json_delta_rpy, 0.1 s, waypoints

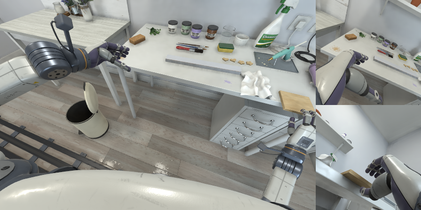R 470 -550 766, 93 -37 -7, 6 -3 100, 40, tips 15 19 125, 21 74 126, 4 74 125, -13 75 122, -28 77 110. L 504 185 950, 30 -82 -49, -94 -33 -3, 96, tips 15 12 123, 21 -106 124, 4 -106 125, -13 -107 122, -28 -104 102. Base. Camera 123 11 1205, 58 9 -81, 15 -99 0

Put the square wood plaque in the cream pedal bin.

{"right": {"position": {"x": 5.6, "y": -2.9, "z": 0.2}, "rotation": {"roll": 0.4, "pitch": 0.3, "yaw": 0.3}, "grip": 0.34, "thumb": {"thumb_x": 0.0, "thumb_y": 6.0, "thumb_z": 0.0}, "index": {"index_x": 0.0, "index_y": -6.0, "index_z": 0.0}, "middle": {"middle_x": 0.0, "middle_y": -5.0, "middle_z": 0.0}, "ring": {"ring_x": 0.0, "ring_y": -6.0, "ring_z": 0.0}, "little": {"little_x": 0.0, "little_y": -4.0, "little_z": 0.0}}, "left": {"position": {"x": -0.1, "y": 0.0, "z": 0.8}}, "base": {"forward": -0.2, "left": -0.3, "turn_left": 0.0}}
